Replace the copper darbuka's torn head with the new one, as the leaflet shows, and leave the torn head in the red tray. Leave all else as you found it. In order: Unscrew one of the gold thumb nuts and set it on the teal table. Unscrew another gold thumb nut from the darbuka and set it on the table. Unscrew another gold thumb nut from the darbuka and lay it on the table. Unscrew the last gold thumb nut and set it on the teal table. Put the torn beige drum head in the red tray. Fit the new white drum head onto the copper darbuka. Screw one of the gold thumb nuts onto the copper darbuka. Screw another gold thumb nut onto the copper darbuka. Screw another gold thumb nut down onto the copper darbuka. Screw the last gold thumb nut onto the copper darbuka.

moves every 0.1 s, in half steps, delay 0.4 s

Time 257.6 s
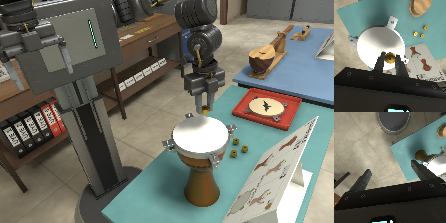C535 R417561384500600500580500560110e362484354 L522606401499600500588501548027e533519458

L508522497
L502508499
hold
hold
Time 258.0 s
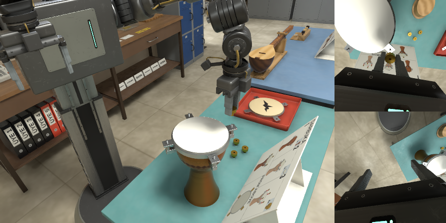C535 R418561384500600500580500560110e362484354 L540609400499600500567500575027e535523459

hold
hold
L498500501
L498504501
L497510500
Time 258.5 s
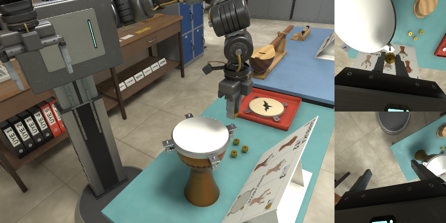C535 R417561384500600500580500560110e362484354 L540611400500600500566500575027e535525458

L497512500
L497512500
L498510501
L500512500
L500512500
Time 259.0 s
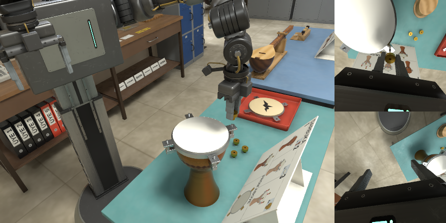C535 R417561384500600500580500560110e362484354 L540612400500600500566500575027e535526458

L500512500
L500510500
L500512500
L498512501
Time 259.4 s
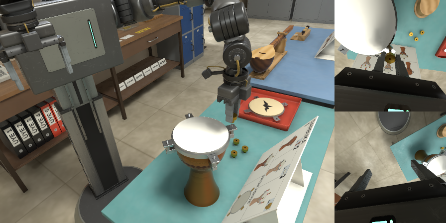C535 R418561384500600500580500560110e362484354 L540615399500600500566500575027e535527458

L498512501
L500510500
hold
L500502500
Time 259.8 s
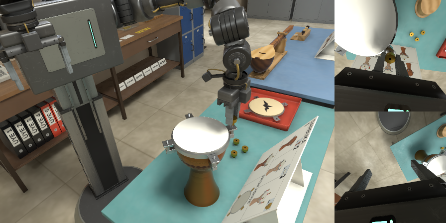C535 R418561384500600500580500560110e362484354 L540617399500600500566500575027e535529457

L500500500
hold
hold
hold
hold
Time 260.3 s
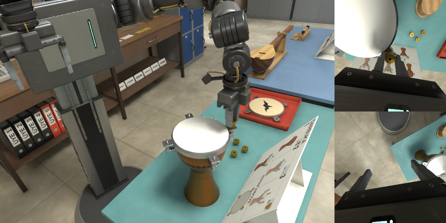C535 R417561384500600500580500560110e362484354 L540619400500600500566500575027e536530457

hold
L500500500500548500500
L500500500500598500500
L500500500502624499500e491476494
L500500500502626499500
L500500500500626500500
L500500500500628500500e496488498
L500500500500626500500e500500500
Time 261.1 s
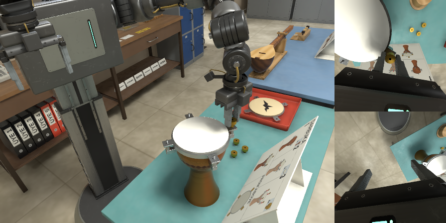C535 R417561384500600500580500560110e362484354 L540619400500600500586500551027e535529457

L502500499500624500500
L502500499499626498500e500500500
L502500499499628498500e501502502
L500500500500626500500
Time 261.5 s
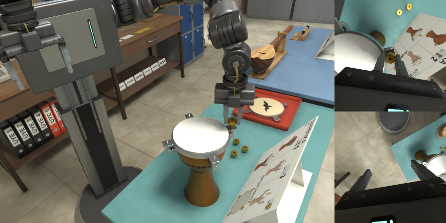C535 R417561384500600500580500560110e362484354 L540619400500600500597500476027e534525456

L500500500500628500500e501502502
L499500498499628498500
L499500498500626500500e502506499
L499500498500626500500
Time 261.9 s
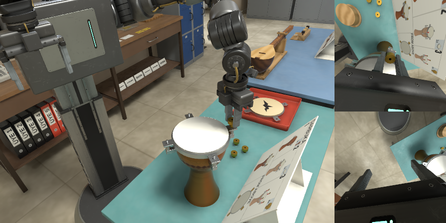C535 R417561384500600500580500560110e362484354 L540619400500600500533500406027e534525456

L499500498500626500500e501502502
L499500498500628500500e503508500
L499500498500626500500
L500500500500624500500e500500500
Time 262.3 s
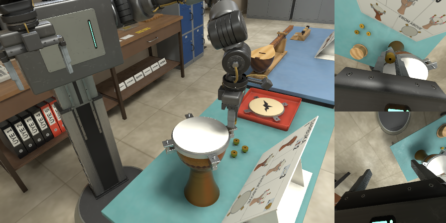C535 R418561384500600500580500560110e362484354 L540619399500600500448500415027e534525456

L498500501500628500500e501502502
L498500501500628500500
L498500501500628500500e500500500
L498500501500626500500
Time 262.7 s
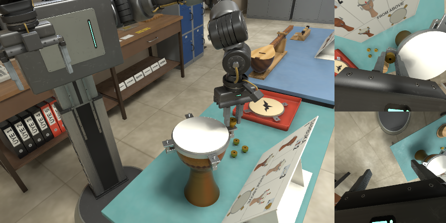C535 R418561384500600500580500560110e362484354 L540619399500600500401500486027e534526456

L498500501500618500510
L498500501500580500508
hold
hold
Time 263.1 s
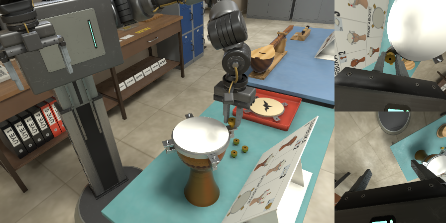C535 R418561384500600500580500560110e362484354 L540619399500600500427500568027e534525456

L500500500500492500500
L500500500500450500500
L500500500500404500500
L500500500500378500500
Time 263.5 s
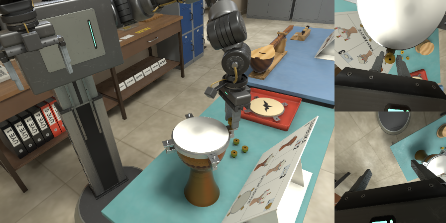C535 R417561384500600500580500560110e361484354 L540619399499600500475500597035e533523455

L500500500500374500500
L501500502500374500500
L501500502500374500500
L500500500500374500500e503508500
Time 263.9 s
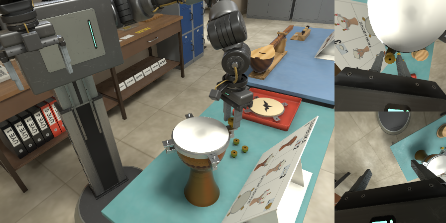C535 R417561384500600500580500560110e361484354 L540619399499600500445500584035e534525456

L500500500500374500500e500498500
L500498500500374500500e499496498
L500500500500374500500e499500498
L500500500500374500500e499500498
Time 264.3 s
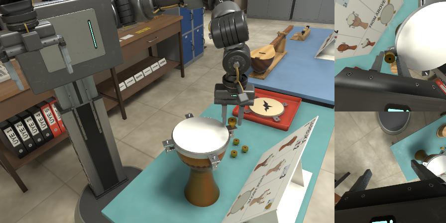C535 R418561384500600500580500560110e361484354 L540619399500600500401500511035e536531457

L500500500500374500500e499500498
L500498500500374500500e500500500
L500498500500374500500e499496498
L500500500500374500500e499500498
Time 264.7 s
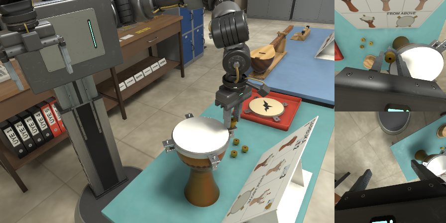C535 R417561384500600500580500560110e362484354 L540619399500600500429500430035e536530457

L500500500500372500500e499498498
L498500501500374500500
L500500500500374500500e499498498
L501502502500374500500e498498497
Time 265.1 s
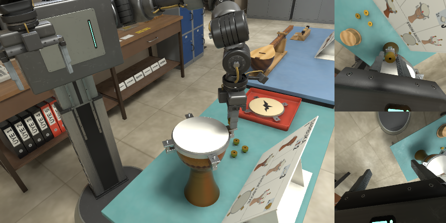C535 R418561384500600500580500560110e362484354 L540619399500600500497500400035e536530457

L500498500500374500500e498498497
L497498500500374500500e500500500
L498500501500374500500e500500500
L500500500500374500500e500500500
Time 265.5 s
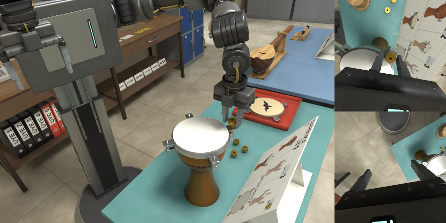C535 R417561384500600500580500560110e362484354 L540619399500600500576500435035e536531457

L500500500498382501500e501502502
L500500500498424501500
L500500503500468500500
L500500500
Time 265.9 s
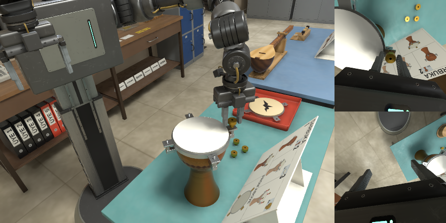C535 R417561384500600500580500560110e362484354 L540619399500600500596500528035e535530457

L500500500500500500500
hold
L500500500500500500485
hold
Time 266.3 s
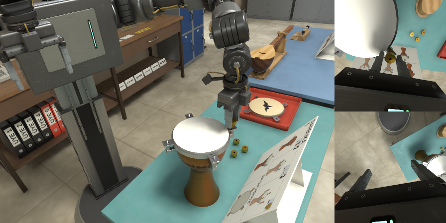C535 R418561384500600500580500560110e362484354 L540619399500600500566500575035e536531457

hold
hold
L498500501500526500500
L498500501500574500500
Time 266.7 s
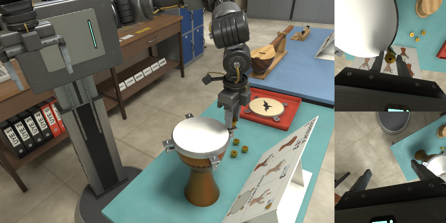C535 R417561384500600500580500560110e362484354 L540619399500600500566500575035e536531457

L498500501500610500500e492474496
L498500501500624500500
L498500501500628500500
L498500501502628499500e495490496
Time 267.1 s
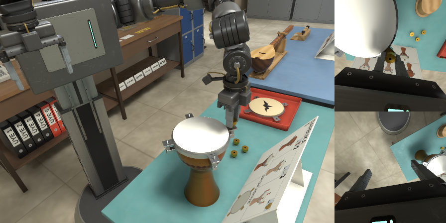C535 R418561384500600500580500560110e362484354 L540619399500600500570500572027e536531457

L500500500502628499500
L500500500500624500500e499498498
L500500500500626500500e502502503
L500500500500626500500
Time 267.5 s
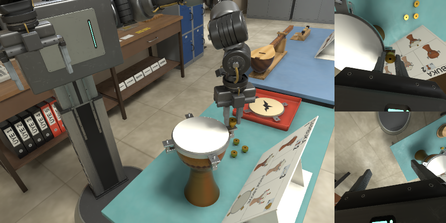C535 R417561384500600500580500560110e362484354 L540619399500600500600500499026e534526456

L500500500500628500500e501502502
L500500500500626500500
L500500500500626500500e501502502
L500498500500626500500e501502502
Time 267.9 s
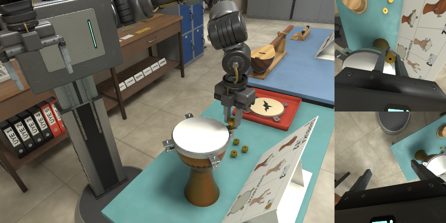C535 R417561384500600500580500560110e362484354 L540619399500600500562500422026e534526456

L500498500500624500500e502502503
L500498500500626500500e502502503
L500498500500626500500e501502502
L500498500500626500500
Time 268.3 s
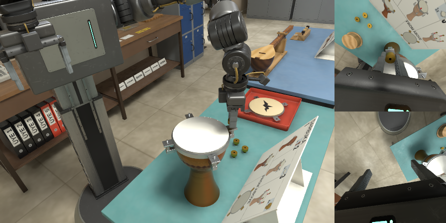C535 R417561384500600500580500560110e362484354 L540619399500600500478500402026e534525456

L500498500500626500500e501500502
L500498500500626500500
L500498500500626500500e501502502
L498498501500626500500e500500500
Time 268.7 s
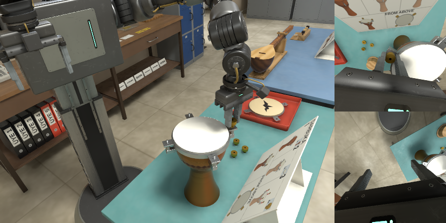C535 R418561384500600500580500560110e362484354 L540620399500600500411500455025e534526456

L498498501500626500500e501502502
L498500501500628500500
L498498501500600500510
L498498501500554500500
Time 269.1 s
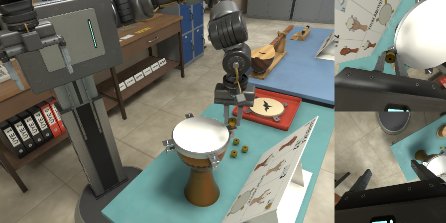C535 R418561384500600500580500560110e362484354 L540620399500600500409500541025e534525456

hold
hold
L500500500500472500500
L500502500500426500500
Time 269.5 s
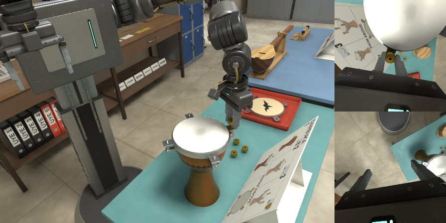C535 R418561384500600500580500560110e362484354 L540620399500600500468500595025e533524456

L500502500500388500500
L500500500500374500500
L500500500500374500500
L500500500500374500500
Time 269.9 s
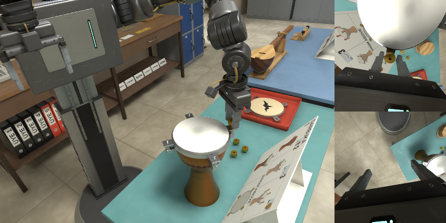C535 R417561384500600500580500560110e362484354 L540619399500600500474500597035e533524456

L500500500500374500500e502508499
L500498500500374500500
L498500501500374500500e500498500
L498500501500374500500e500500500
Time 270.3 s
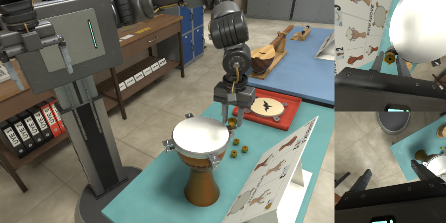C535 R418561384500600500580500560110e362484354 L540619399500600500410500543035e535529457

L500500500500374500500e498496497
L500500500500374500500
L500500500500374500500e499498498
L500500500500374500500e498496497
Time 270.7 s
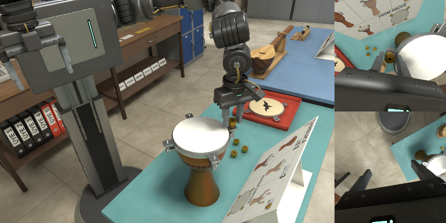C535 R417561384500600500580500560110e362484354 L540620399500600500410500457035e536531457

L500498500500374500500e498496497
L498500501500374500500e499498498
L501500502500372500500e500500500
L500500500500374500500e499498498
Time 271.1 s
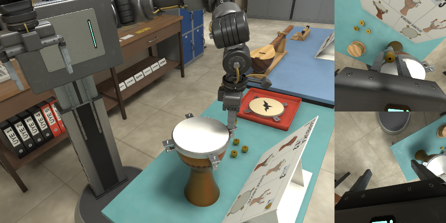C535 R417561384500600500580500560110e362484354 L540620399500600500476500403035e536531457

L500500500500374500500e500502500
L500500500500374500500e498496497
L500500500500372500500
L500498500500374500500e500498500
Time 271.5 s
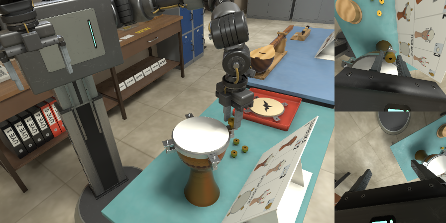C535 R417561384500600500580500560110e362484354 L540620399500600500560500420035e536531457

L498500501500374500500
L498498501500374500500e499498498
L498500501500400500500
L500498500500448500500
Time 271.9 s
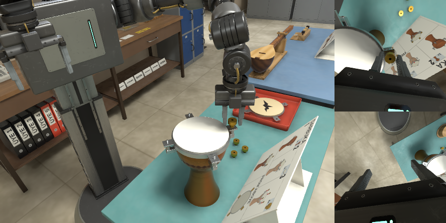C535 R418561384500600500580500560110e362484354 L540620399500600500599500484035e535531457

hold
hold
L500500500500502500485
hold
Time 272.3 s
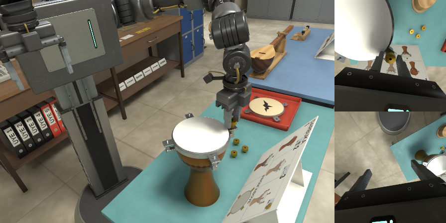C535 R418561384500600500580500560110e362484354 L540619399500600500571500571035e536531457

hold
hold
L499500498500508500500e498492501
L499500498500548500500e496486498
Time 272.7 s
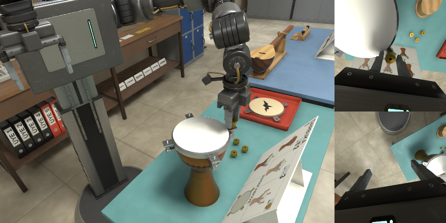C535 R418561384500600500580500560110e362484354 L540619399500600501566500575035e536532457

L499500498500594500500
L499500498500620500500e492476496
L499500498500626500500
L499500498500626500500
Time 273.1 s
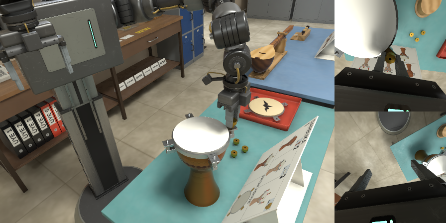C535 R418561384500600500580500560110e362484354 L540620400500600501566500575027e536531457

L499500498500628500500e497490500
L497500500500626500500e501500502
L497500500500626500500
L497500500500626500500e500500500
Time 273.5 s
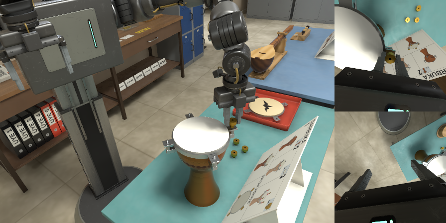C535 R418561384500600500580500561110e362484354 L540620400500600501600500510027e534527456

L497500500500626500500e501502502
L497500500500626500500e501502502
L497500500500626500500e502502503
L497500500500626500500
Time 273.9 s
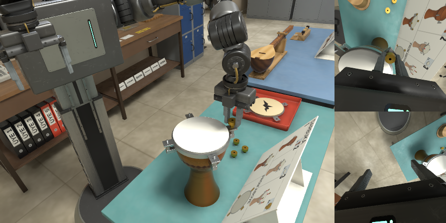C535 R418561384500600500580500560110e362484354 L540620399500600500570500429027e534525456

L497500500500626500500e501500502
L496500501502626499500e501502502
L497500500502626499500e500502500
L498500501500626500500e503508500
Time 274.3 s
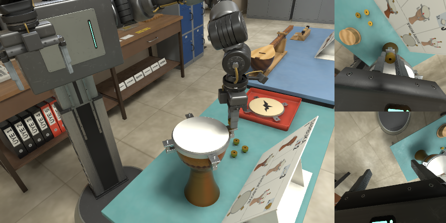C535 R418561384500600500580500560110e362484354 L540620399500600500490500401027e534525456

L498500501500626500500
L498500501500626500500e500500500
L498500501502628499500e500502500
L498500501502626499500
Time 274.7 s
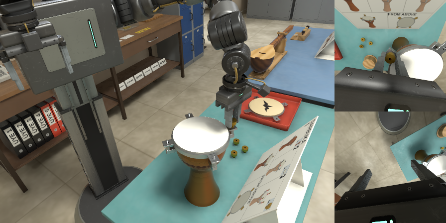C535 R418561384500600500580500560110e362484354 L540620399500600500416500445027e534525456

L500500500500626500500e500500500
L500500500500626500500
L500500500500620500510
L500500500500578500508
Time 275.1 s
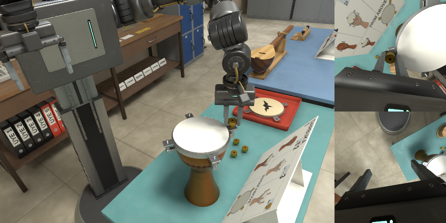C535 R418561384500600500580500560110e362484354 L540620399500600499402500519027e534526456

L500500500500532500500
L500498500
L500498500500492500500
L500498500500450500500
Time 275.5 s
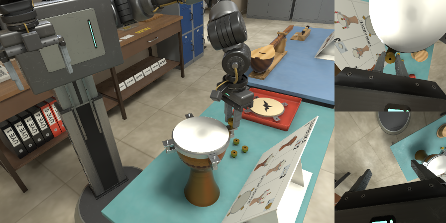C535 R417561384500600500580500560110e362484354 L540620399500600500452500588027e533524456

L500500500500404500500
L500502500500380500500
L500502500500374500500
L500500500500374500500
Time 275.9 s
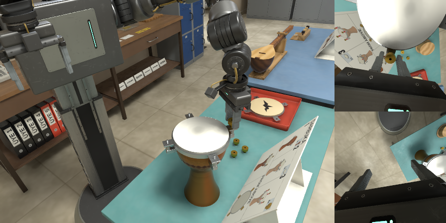C535 R418561384500600500580500560110e362484354 L540620399500600500473500596035e533523455

L500498500500374500500
L498500501500376500500e503510500
L498500501500374500500
L500500500500374500500e499498498
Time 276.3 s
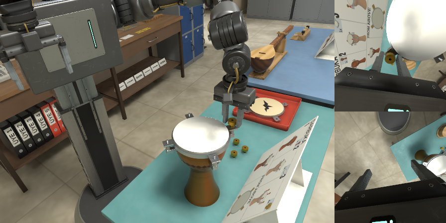C535 R418561384500600500580500560110e362484354 L540620399500600500415500553035e535528457

L500500500500372500500e498496497
L500498500500374500500e499498498
L498500501500374500500e500500500
L501500502500374500500e500502500
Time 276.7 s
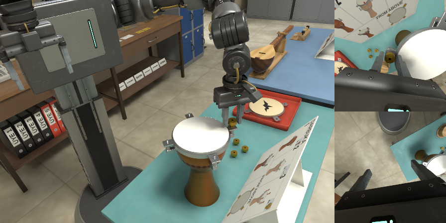C535 R418561384500600500580500560110e362484354 L540620399500600500405500468035e536531457

L500500500500372500500e498496497
L500500500500374500500e499500498
L500500500500376500500e499498498
L500500500500374500500e500502500
